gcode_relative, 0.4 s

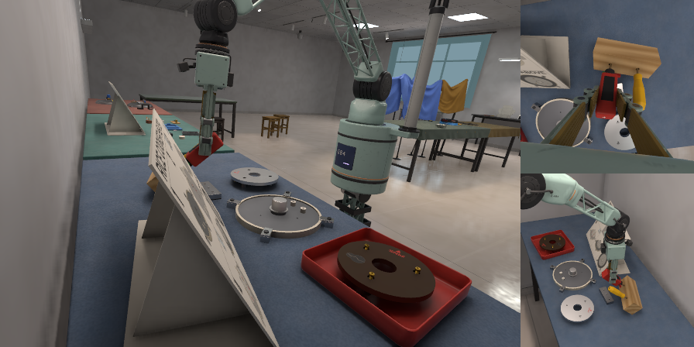R 951 231 153, 6 0 -100, -28 -96 -1, 41. Camera 1217 1007 336, -49 -82 -30, -87 49 8

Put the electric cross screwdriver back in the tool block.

G91 G1 X3.9 Y-0.3 Z4.1 A0.3 B1.6 C0.0 S29.2
